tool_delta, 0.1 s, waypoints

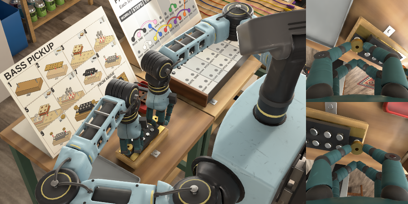R 38 943 802, 8 100 -3, 40 0 92, 18, tips 18 -17 130, 19 17 131, -19 4 126, -19 -6 127. L -42 943 699, 12 99 -1, 8 0 100, 18, tips 19 17 130, 19 -17 131, -19 -5 127, -19 5 127. Base. Camera 1016, 1 73 68, 100 -1 0

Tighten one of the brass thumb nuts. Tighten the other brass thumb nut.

R500496499502499523486t501525488i500465479m500477484r500524484 L501497499503501523486t500477489i500534481m500519488r500481488 B500500500
